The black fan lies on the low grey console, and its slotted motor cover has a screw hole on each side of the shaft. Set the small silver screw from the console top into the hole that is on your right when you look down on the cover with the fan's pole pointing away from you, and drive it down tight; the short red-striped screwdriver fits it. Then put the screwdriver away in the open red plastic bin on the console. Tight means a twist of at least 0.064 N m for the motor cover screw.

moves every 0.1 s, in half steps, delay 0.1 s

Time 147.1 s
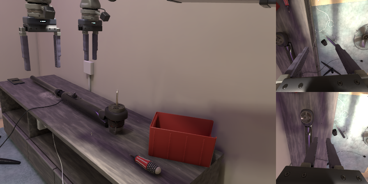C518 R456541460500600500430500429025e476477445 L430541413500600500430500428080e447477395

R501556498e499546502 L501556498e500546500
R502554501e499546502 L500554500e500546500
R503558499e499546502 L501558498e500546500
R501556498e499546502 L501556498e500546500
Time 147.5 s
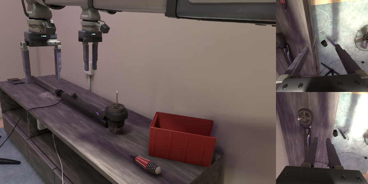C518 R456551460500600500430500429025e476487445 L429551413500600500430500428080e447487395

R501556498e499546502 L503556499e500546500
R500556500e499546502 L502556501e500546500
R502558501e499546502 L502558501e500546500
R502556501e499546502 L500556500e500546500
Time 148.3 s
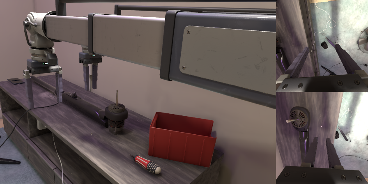C518 R456571460500600500430500429025e476507445 L429571413500600500430500428080e447507395

R500554500e499546502 L502554501e500546500
R501556498e499546502 L502556501e500546500
R501556498e500546500 L501556498e500546500
R503556499e499546502 L501556498e500546500
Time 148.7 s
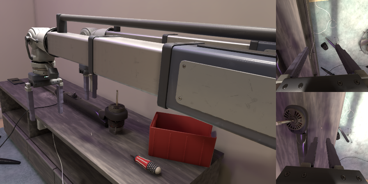C518 R456581460500600500430500429025e476517445 L430581413500600500430500428080e447517395

R502556501e499546502 L501556498e500546500
R500556500e499546502 L500556500e500546500
R500556500e499546502 L500556500e500546500
R501554498e499546502 L500554500e500546500
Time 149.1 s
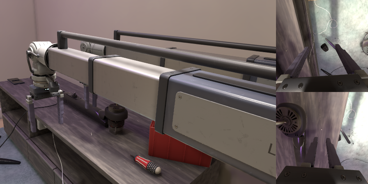C518 R456590460500600500430500429025e476527445 L429590413500600500430500428080e447527395

R501548498e500546500 L503548499e500546500
R501540498e499542502 L503540499e500542500
R500528500e499530502 L502528501e500530500
R502512501e499516502 L500512500e500516500
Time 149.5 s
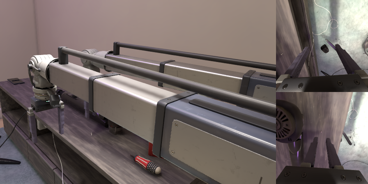C518 R456600460500600500430500429025e476537445 L430600413500600500430500428080e448537395

hold
hold
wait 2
R501500498 L500500500
R501508498e499512502 L500508500e500512500
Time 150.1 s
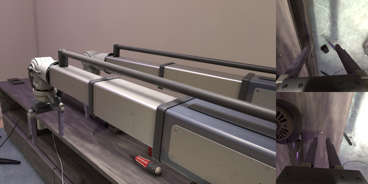C518 R456602460500600500430500429025e476539445 L429602413500600500430500428080e447539395

R500524500e499526502 L503524499e500526500
R500540500e499540502 L503540499e501540498
R500552500e499546502 L500552500e500546500
R501558498e499546502 L500558500e500546500
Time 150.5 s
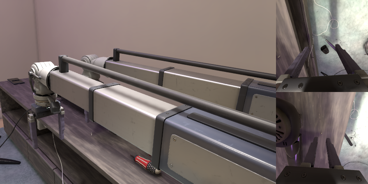C518 R456607460500600500430500429025e476544445 L430607413500600500430500428080e448544395

R501556498e499546502 L501556498e500546500
R501554498e499546502 L503554499e500546500
R502548501e499546502 L500548500e500546500
R502532501e499536502 L500532500e500536500
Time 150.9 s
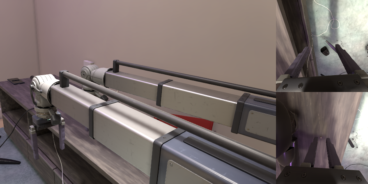C518 R456617460500600500430500429025e476554445 L430617413500600500430500428080e448554395

L500512500
hold
hold
hold
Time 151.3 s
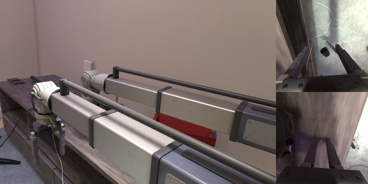C518 R456621460500600500430500429025e476558445 L429621413500600500430500428080e447558395

R502498501
R503498503500500500495
hold
hold
hold
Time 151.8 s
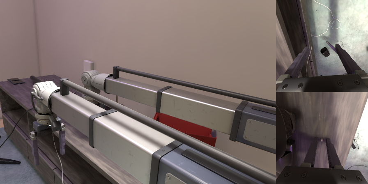C518 R456621460500600500430500429023e477558446 L429621413500600500430500428080e447558395

R501498498500500500495
hold
R501498498500500500496
hold
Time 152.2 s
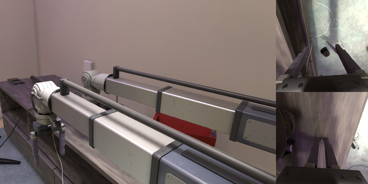C518 R456621460500600500430500429015e476558445 L429621413500600500430500428080e447558395

R500498500500500500497
hold
R502498501500500500497
hold
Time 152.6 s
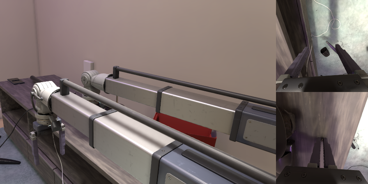C518 R456621460500600500430500429007e476558445 L429621413500600500430500428080e447558395

hold
hold
R500494500 L501494498
R500484500e500488500 L501484498e500488500
R500470500e500472500 L500470500e500472500
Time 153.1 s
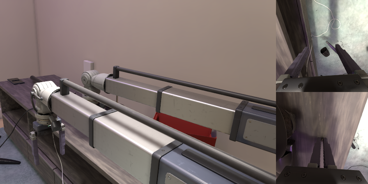C518 R456621460500600500430500429007e476558446 L429621413500600500430500428080e447558395

R501456498e502462501 L502456501e500462500
R501444498e502454501 L502444501e500454500
R501438498e502454501 L503438499e500454500
R500438500e502454501 L500438500e500454500
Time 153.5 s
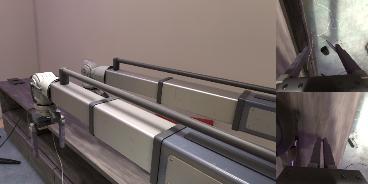C518 R456612460500600500430500429007e476551446 L430612413500600500430500428080e447551395

R500438500e502454501 L500438500e500454500
R500438500e502454501 L500438500e500454500
R503438499e502454501 L501438498e500454500
R503438499e502454501 L501438498e500454500
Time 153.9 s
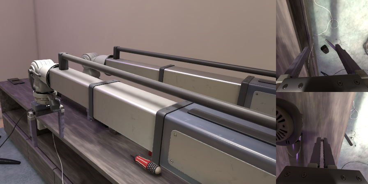C518 R456602460500600500430500429007e476541446 L429602413500600500430500428080e447541395

R500440500e502454501 L501440498e500454500
R500440500e500454500 L502440501e500454500
R501444498e502454501 L502444501e500454500
R503454499e502458501 L502454501e500458500
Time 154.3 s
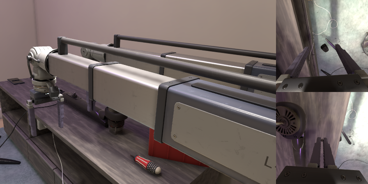C518 R456592460500600500430500429007e476531446 L430592413500600500430500428080e447531395

R500472500e502474501 L501472498e500474500
R500490500
hold
L500498500
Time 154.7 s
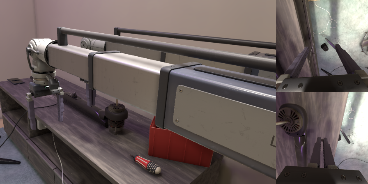C518 R456588460500600500430500429007e476525446 L430588413500600500430500428080e448525395

hold
hold
R511496511500486500500
R523496524499468502500
R535496537499452502500
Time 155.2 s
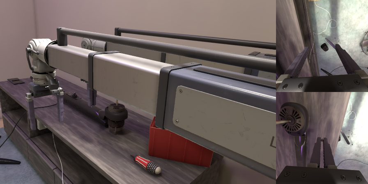C518 R457588462500600500434500424007e477525446 L429588413500600500430500428080e447525395

R540496541500442500500
R545496545500438500500
R545496545500436500500
R544496547502436501500
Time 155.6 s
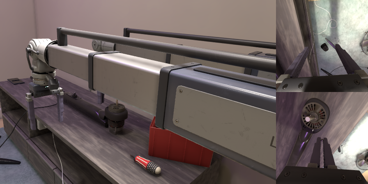C518 R464588469500600500465500406007e484525454 L429588413500600500430500428080e447525395

R543496544502436501500
R542496540500436500500
R540496530500436500500
R538496519500436500500
